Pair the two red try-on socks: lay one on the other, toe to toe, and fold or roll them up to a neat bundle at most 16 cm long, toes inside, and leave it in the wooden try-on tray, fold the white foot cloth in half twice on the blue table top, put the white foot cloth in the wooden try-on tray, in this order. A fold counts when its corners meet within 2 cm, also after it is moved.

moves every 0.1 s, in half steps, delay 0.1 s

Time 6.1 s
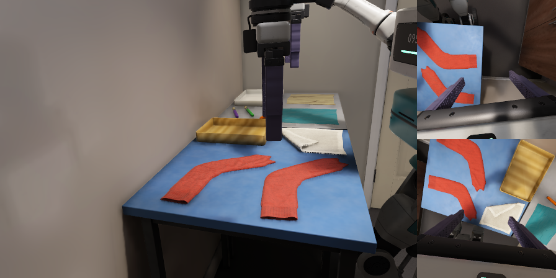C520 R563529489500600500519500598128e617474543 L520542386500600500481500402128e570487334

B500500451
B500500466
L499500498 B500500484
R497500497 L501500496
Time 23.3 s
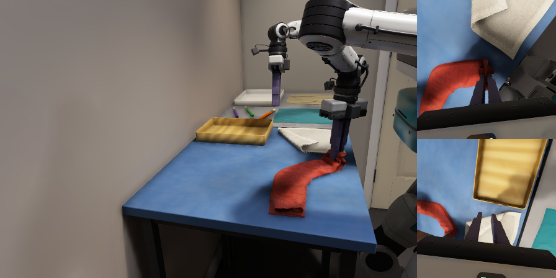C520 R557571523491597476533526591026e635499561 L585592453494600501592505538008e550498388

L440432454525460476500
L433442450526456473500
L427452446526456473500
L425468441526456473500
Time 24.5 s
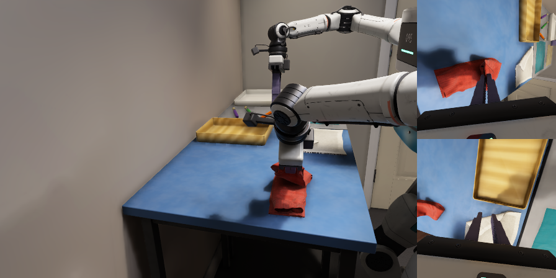C520 R557571523491597476533526591026e635499561 L543589421517577562519436574005e572519319

L491528493
L497514497
hold
L500502500
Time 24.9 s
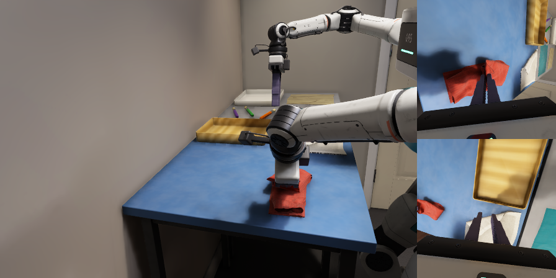C520 R557571523491597476533526591026e634499561 L541595419516577562518436575005e572520319

hold
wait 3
L500498500502500499540
hold
hold
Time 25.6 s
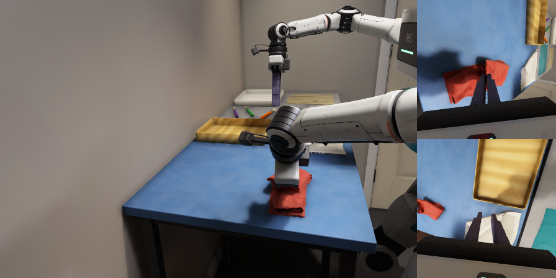C520 R557571523491597476533526591026e634499561 L541594419516576563518435574023e572520319

hold
hold
hold
L500492496
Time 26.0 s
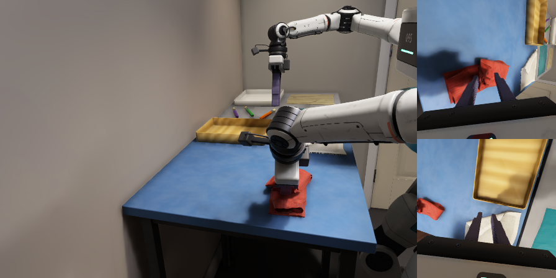C520 R557571523491597476533526591026e634499561 L541594419516576563518435574045e572520319

L496476484
L497454486493504505500
L500434500483512511500
L512440526468520516500e457456544
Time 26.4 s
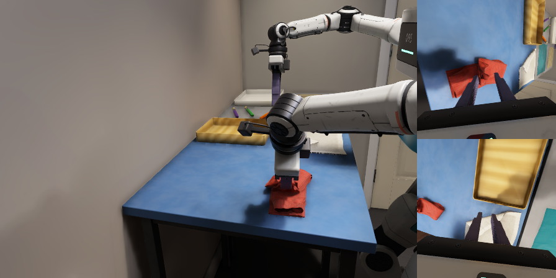C520 R557571523491597476533526591026e634499561 L540583418515582555526443578045e572517318

L525468555455528523500e424442588
Re499494498 L533496573447534528500e407440628
L537516576445536529500e411444663
L536522574449534530500e432448679
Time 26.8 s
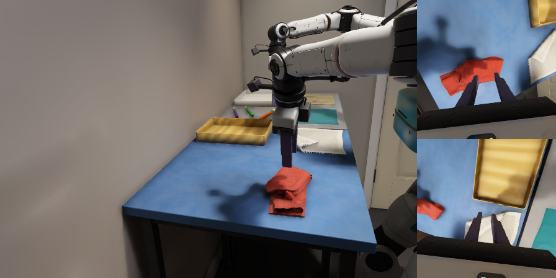C520 R557571523491597476533526591026e634498561 L547582431507598521551478583045e555505344

L534524568454532526500
L530520559463526520500
L525516544477516513500
L517510530490508508500
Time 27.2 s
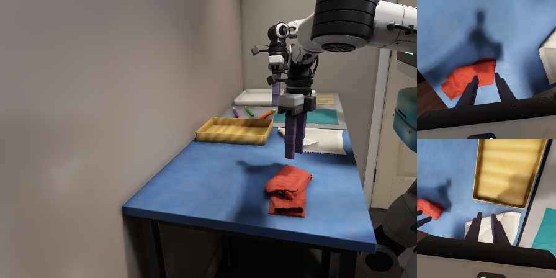C520 R557571523491597476533526591026e634499560 L553587444493599492567510574045e549499377

hold
L501502504
hold
hold
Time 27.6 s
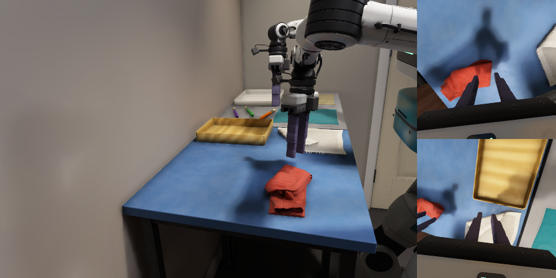C520 R557571523491597476533526591026e634499560 L554587446491599491567512573045e549499380

L505516496499504498500
L508534493499508498500
L509548490500512500500
L509552490500512500500
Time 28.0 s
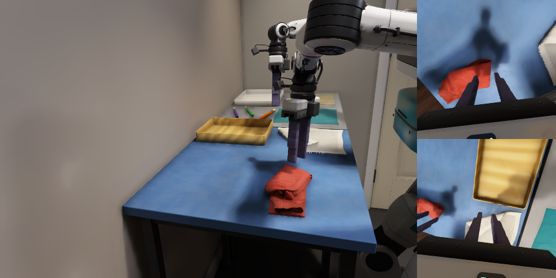C520 R557571523491597476533526591026e634499561 L555594444491599491571512569045e548502380

L506544493
L503532497
L502522499
L500518500
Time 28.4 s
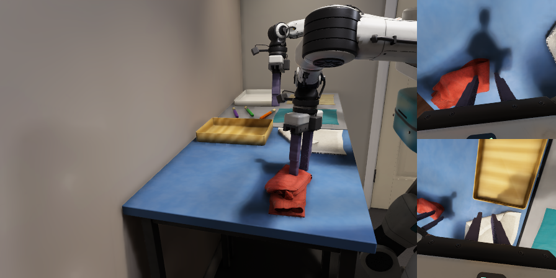C520 R557571523491597476533526591026e634499561 L556602443491599492573512567045e548506381

hold
hold
hold
hold
L499506498502500499460
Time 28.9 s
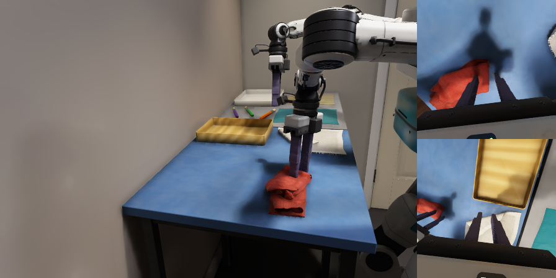C520 R557571523491597476533526591026e634499561 L556602444491599492573512567045e548507381

L499506498502500499460
L499504498499500498460
hold
L503506501501502497469
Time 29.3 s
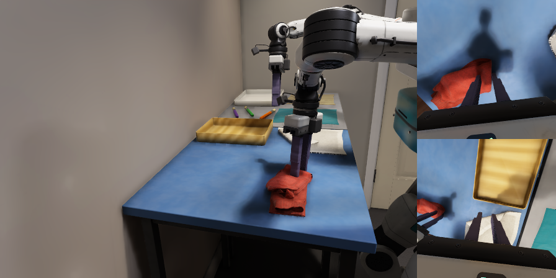C520 R557571523491597476533526591026e634499561 L556602443491599491573513567010e548506381

hold
hold
hold
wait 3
R500500483500502500534 L501488491
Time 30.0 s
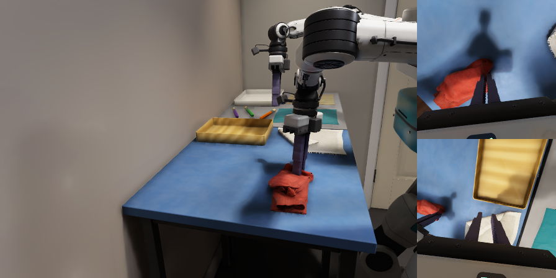C520 R557571523491597476533526591026e634499561 L556602444491599492573512567006e548506381

R499500464502504499500 L496468482501498497500
R499500445502506499500 L488450468512486493500
R502500435502508499500 L482440458525476486500e512478378
R502500431502508499500 L479440448534470481500
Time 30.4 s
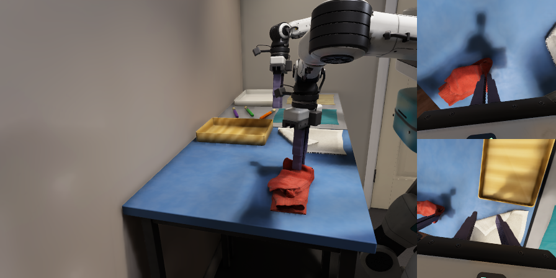C520 R557571513491597477537524590060e631497559 L553592437496600501567502574005e549502365

R502498431502508499500 L477446444537466480500
R501500434502508499500e471480479 L473456440537464480500
R501500434502506499500e469478475 L472464436535466480500
R503500433501506497500e467482474 L472482431535466479500
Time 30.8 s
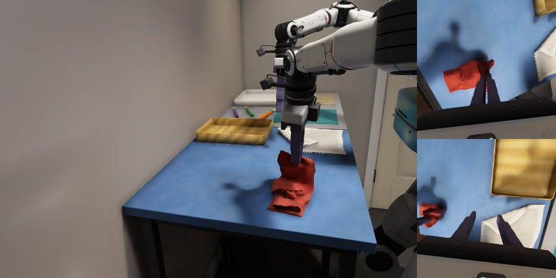C520 R557571496490597480543522588060e625493554 L547581423508594533542467585005e561506332

R503500433501508497500e466484472 L472502429535466480500
R501500434500508500500e467482469 L470524432535466480500
R500502436500506500500 L473538440534468481500
R501502446500504500500 L481542454523476487500
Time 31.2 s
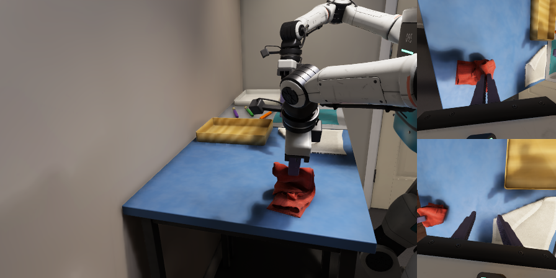C520 R558571482490598481547521586060e617489547 L541587409510581557515442580005e579515313

R503500456500504500500 L486540467512484493500
R502500470500504500500 L492532478
R501500478 L494524485502498499500
R500500487 L497512493
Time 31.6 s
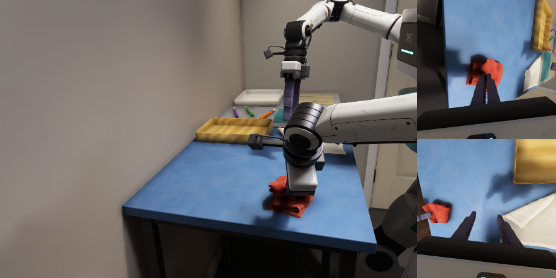C520 R558571475490598482549521585060e613488543 L540593404508579561510438578005e583518310

R499500496500500500500
hold
hold
L500500500499500498537
hold
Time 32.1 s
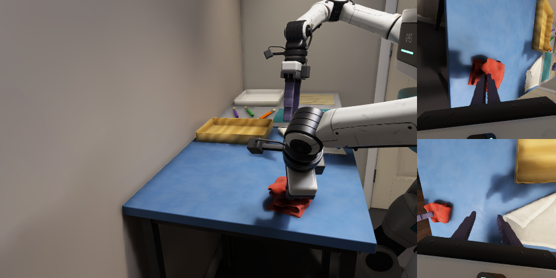C520 R558571475490598482549521585060e613488543 L540593404508579561510438578005e583518310

L501500502500500500500
L501500502
hold
hold
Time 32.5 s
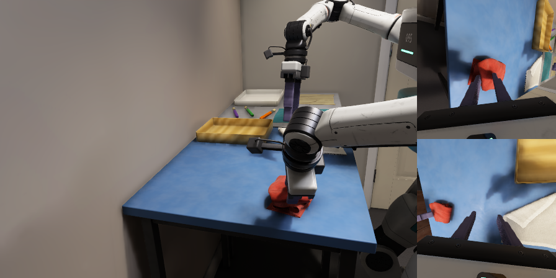C520 R558571475490598482549521585060e613488543 L540593404509579561510439578042e583518310

hold
R499502485 L497490493
R494504466 L492476484
R488508440 L487460471499506503500
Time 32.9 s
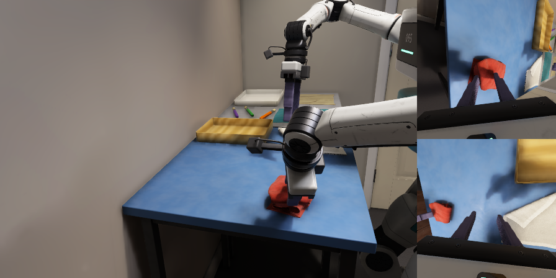C520 R557571472490598482549521585060e611488540 L539591403509579561510439578042e584517310

R486512422 L481448460498514505500
R484514410e448496430 L481446449492530514500
R482514404e449498421 L483448442488546524500
R481516403e453504419 L486458433484556527500
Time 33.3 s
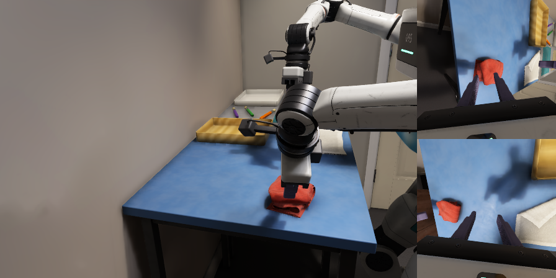C520 R554574456490598482549520585060e600487526 L536581394512582556528443578042e585515309

R481516403e457514418 L491470424483560528500
R480520405e463516418 L493478419483560528500
R480526407 L495480419483560528500
R482534417 L495482423484556527500
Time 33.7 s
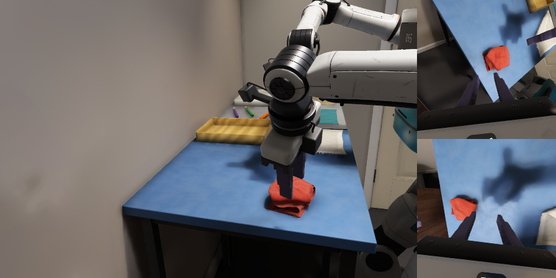C520 R550578435490598483549520585060e591491507 L534574377514591539569462561042e586514308

R483542432 L496486431485550523500
R487542454 L498488448487540518500
R490534474 L497490463492528514500
R494520489 L499494479495516508500
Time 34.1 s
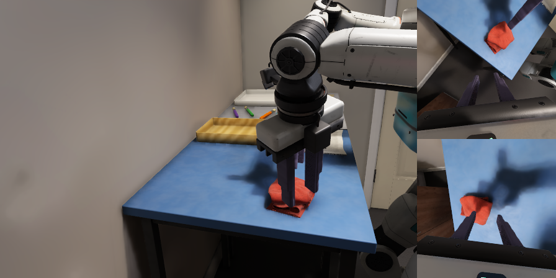C520 R547587421490598482549520585060e587498496 L533571363510596526592482535042e590514306

R497508497
hold
hold
R500524500
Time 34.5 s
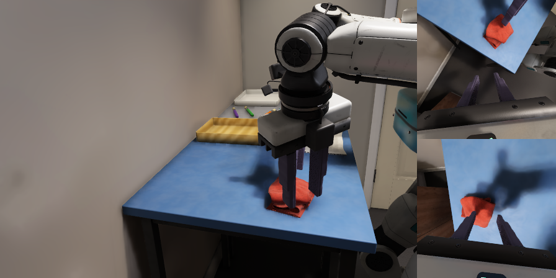C520 R546588421490598482549521585060e587498496 L533570362509597524593483532042e590514306

R497546499
R497552499
R497546499
R500536500 L500500500
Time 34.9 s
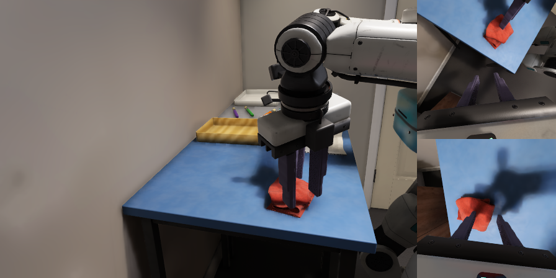C520 R546597421490598482549521585060e586504494 L533570362509597524593483533042e590514306

R500524500
R500512500
hold
hold
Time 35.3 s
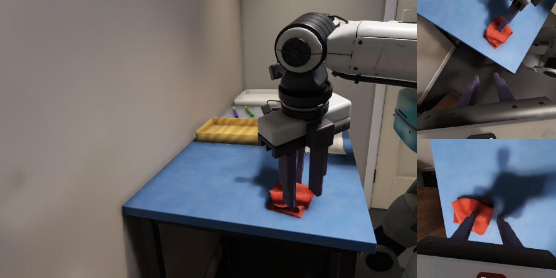C520 R546601421489598481549522584060e586506494 L533570362509597524593483533042e590514306

hold
R503506501502500499460
R503506501502500499460
R501506502501500497460
R501508504503500497460
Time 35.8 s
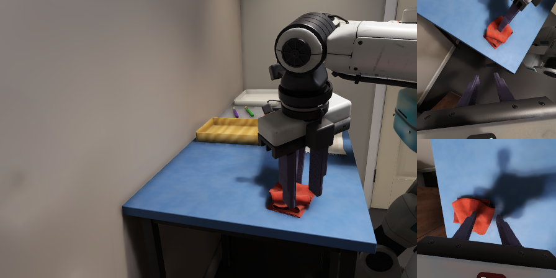C520 R546600420488597481549522584036e586506494 L533570362509597524593483533042e590514306

R504512505503500497490
R503512503504500499490
R503512503504500499490
R504512505503500497491
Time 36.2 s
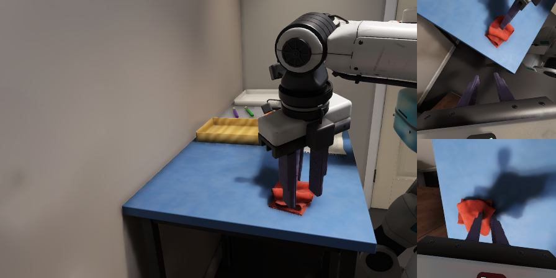C520 R546600420488598482549522584017e586505494 L533570362509597524593483533042e590514306

R501514504501500497491
R501514502502498499491
hold
hold
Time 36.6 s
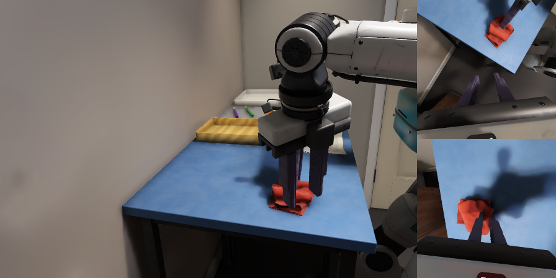C520 R546600420489598481549522585016e586505494 L533570362509597524593483533042e590514306

R505516507503502497494
R505516507503500497494
R505516507503500497494
hold
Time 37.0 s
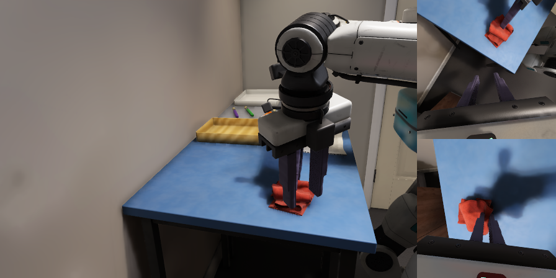C520 R545600420488597481549523584012e586505494 L533570362509597524593483533042e590514306

R505516507503500497494
R505516507503500497494
R505516507503500497494
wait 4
R501494508e502486493 L502502512500504500485
R496468512e503478503 L505502524501508502500
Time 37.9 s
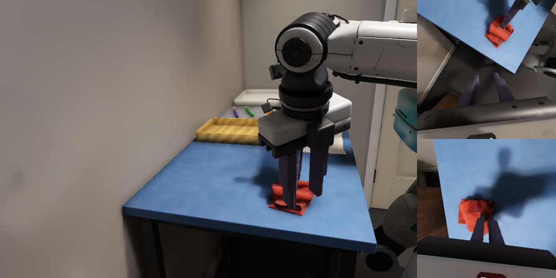C520 R545599420489597480549523584011e586504494 L533570362509597524593483532042e590514307

R486442531502504499500e507468525 L510500539501512502500
R473424555500512504500e516450549 L514500548501514504500
R467422576495524510500 L516500556501514504500
R465426590495536515500 L515500558503516503500
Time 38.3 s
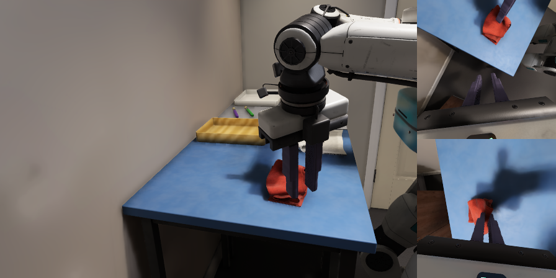C520 R541586429486597482554523581011e589494504 L535571371509597524596485524027e586514308

R462432597496542517500 L516500560503518503500
R458440601495542517500 L517500562502516506500e477484517
R457456608495542515500 L517502562502516506500e473488519
R454468613494544517500 L519502561504518505500e475492518
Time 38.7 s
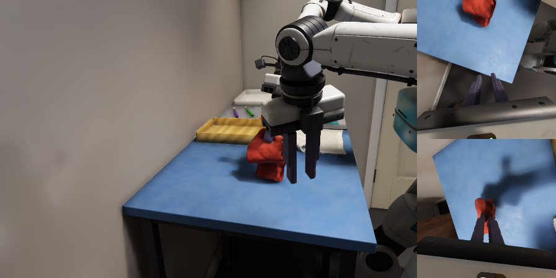C520 R533572450469594485572533561011e598484518 L539571384509597524599488511027e581511312

R453482615494544517500 L518504560503518503500
R453490615495544517500 L516502560501516504500
R452494618495544517500 L517506562501516504500
R450494619495544517500 L519506561504518505500
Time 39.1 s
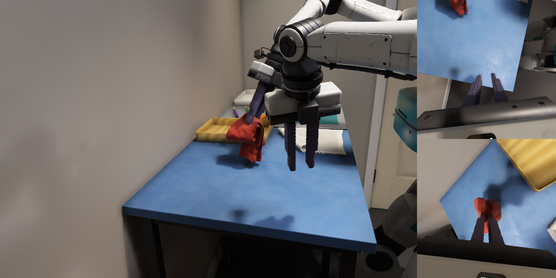C520 R523569476454589494583545533011e605481529 L543571398509597524600491498027e573510318

R450494619496544518500e519510534 L518506560504516505500
R451494616496544518500e513524536 L518508560501516504500
R450498619494546519500e508542540 L519508561501518504500
R450506619494546517500 L519508561504518505500
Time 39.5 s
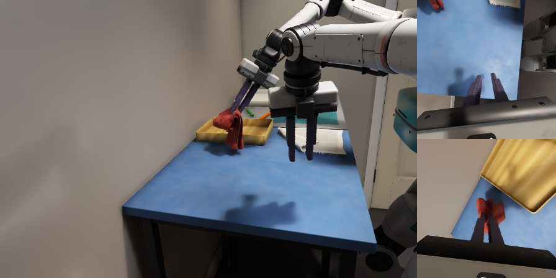C520 R512567501443582508582557504010e608486537 L547573411509597524599494485027e566509326

R452514618494544517500 L518508560504516505500e469488543
R453518614495540517500e494548519 L517508558501516504500
R456520606499528513500e494554519 L516506556501516504500
R463522595500514506500 L515506552503514503500
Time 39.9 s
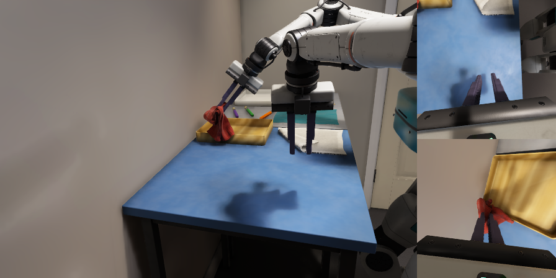C520 R501571529439575524572566476010e607496541 L551575425509597524596498471027e559506335

R471516571499506503500 L510504539503510503500
R479510548499502503500 L507502525503506501500
R490504525 L505502513501504502500
R496500508 L501500504500502500500
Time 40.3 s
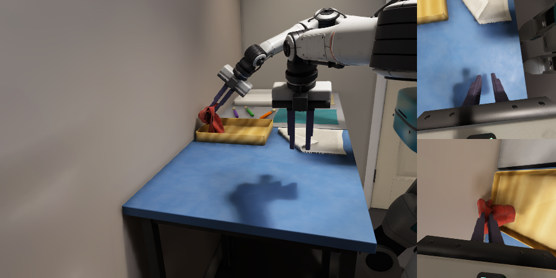C520 R496574541438575525570567475010e607501543 L553575431509596525594500466027e556506341

hold
hold
R500500500500502500500
hold
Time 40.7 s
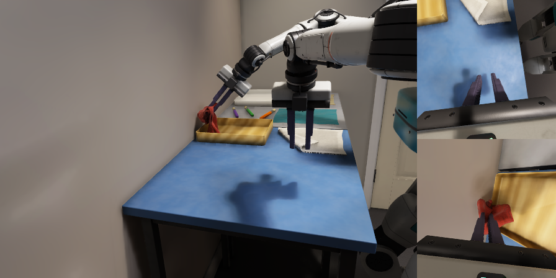C520 R496574541438575525570567475010e607501542 L553575432509597524594500465027e556507341

hold
hold
R514518493
R529540487498500501500
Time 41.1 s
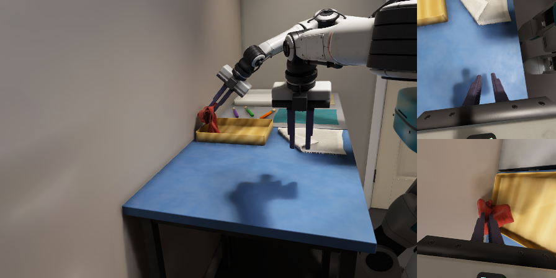C520 R497575540438575525570567475010e607501543 L553575432509597524594500465027e556507341

R539556485
R545562483496502501500
R546564481e518540525
R542560482e517538522
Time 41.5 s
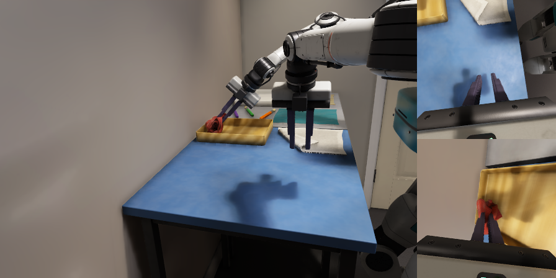C520 R506588537438574524570567474010e611506547 L553575431509596525594500465027e556506340

R532546488
R522530492
R511516496
hold
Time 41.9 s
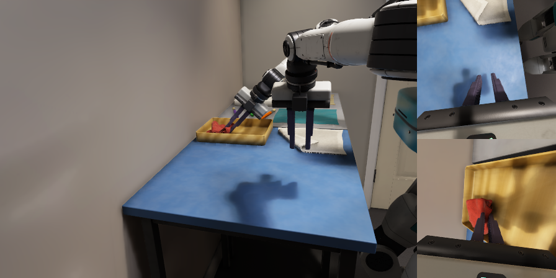C520 R511595535438574524569567474010e612510549 L553575431509597524594500465027e556506340

hold
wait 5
R500500500500500500535
hold
hold
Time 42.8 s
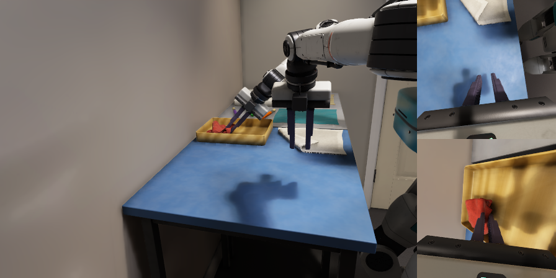C520 R511595535438574524570567474024e612510549 L553575432509597524594500465027e556506341

hold
hold
hold
R507492497 L506502504
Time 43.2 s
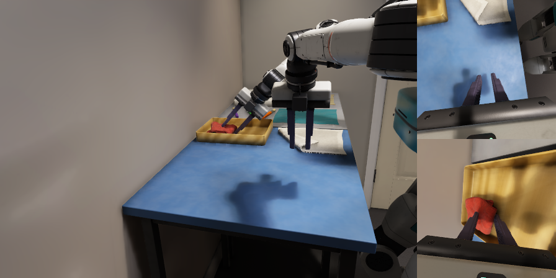C520 R511595535438574524570567474045e612510549 L553575432509597524594500465027e556506341

R519474493 L515502512
R534450487 L525504523501500502500
R551430483 L536504534
R574430481496500495500 L547506540501500502500
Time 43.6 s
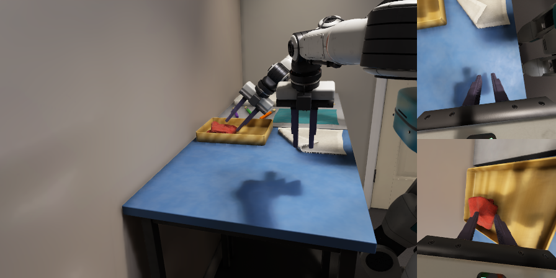C520 R521584531438575524570567473045e618505553 L559576437509597525594501465027e554506344

R601450486489498487500e579460539 L553508546
R621474491482496481500e592470541 L555508550501500502500
R630492494481496477500 L555508550501500502500
R632502494480496475500 L555506550501502502500
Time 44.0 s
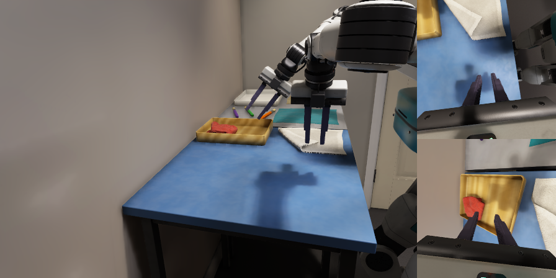C520 R543578530446583515577555469045e637499562 L570578447507597525594502465027e550505356

R634504493478496476500 L555508550501502502500
R635504495478496476500 L557508549503500501500e492490569
R635504495480496475500 L557510549503500501500
R635506495480494475500 L555514550
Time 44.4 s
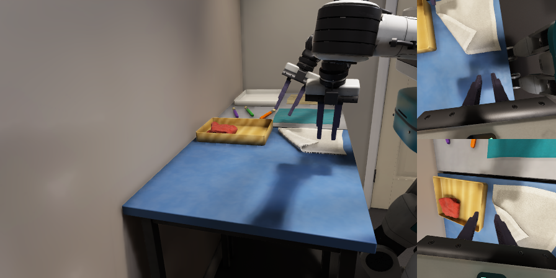C520 R572579529461592500586537464045e662505567 L582580457506596526593504465027e548503372

R635506495480494475500 L554520548501500502500
R635514495480496475500 L552524549
R632526494480496475500 L552528547501502504500
R625538492481496477500 L548530544
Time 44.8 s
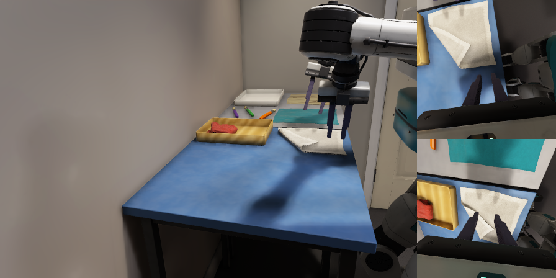C520 R600582527476596485592517464045e686519564 L594585468504597525593505464027e549505390

R612546492485496482500 L544532539
R591546492491498488500e575546455 L535528532
R564536495497500493500 L525522521
R539522496 L514514514
